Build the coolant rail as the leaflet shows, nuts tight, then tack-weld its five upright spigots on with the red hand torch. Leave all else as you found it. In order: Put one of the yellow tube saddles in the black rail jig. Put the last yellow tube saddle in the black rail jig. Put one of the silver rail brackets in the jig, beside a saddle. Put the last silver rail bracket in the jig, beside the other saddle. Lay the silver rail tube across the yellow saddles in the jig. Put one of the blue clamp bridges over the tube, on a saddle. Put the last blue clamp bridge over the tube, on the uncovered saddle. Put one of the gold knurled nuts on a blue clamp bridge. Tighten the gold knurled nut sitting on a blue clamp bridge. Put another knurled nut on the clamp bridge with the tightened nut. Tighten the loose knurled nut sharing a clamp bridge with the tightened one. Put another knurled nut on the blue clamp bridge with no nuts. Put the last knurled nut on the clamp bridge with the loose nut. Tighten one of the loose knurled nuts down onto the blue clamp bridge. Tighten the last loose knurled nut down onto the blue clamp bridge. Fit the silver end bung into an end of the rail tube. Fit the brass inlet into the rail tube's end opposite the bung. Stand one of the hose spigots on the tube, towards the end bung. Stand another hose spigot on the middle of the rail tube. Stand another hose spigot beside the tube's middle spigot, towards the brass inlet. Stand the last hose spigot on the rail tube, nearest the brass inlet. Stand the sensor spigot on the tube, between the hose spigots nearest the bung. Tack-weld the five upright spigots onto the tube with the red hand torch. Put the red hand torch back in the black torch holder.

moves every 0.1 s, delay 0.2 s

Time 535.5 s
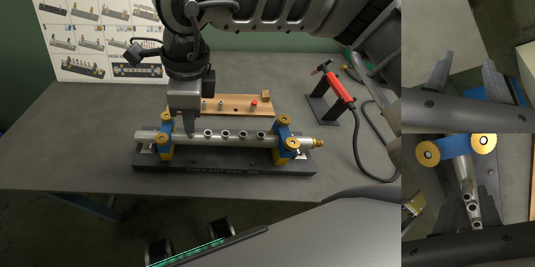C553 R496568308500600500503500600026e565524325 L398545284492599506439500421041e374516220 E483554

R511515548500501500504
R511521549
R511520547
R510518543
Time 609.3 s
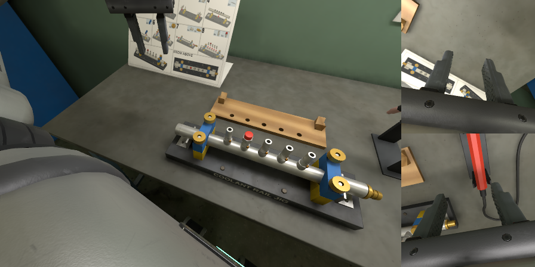C552 R620550305499600500593501462060e615514236 L475545344499599510400500497041e410517322 E533552

done
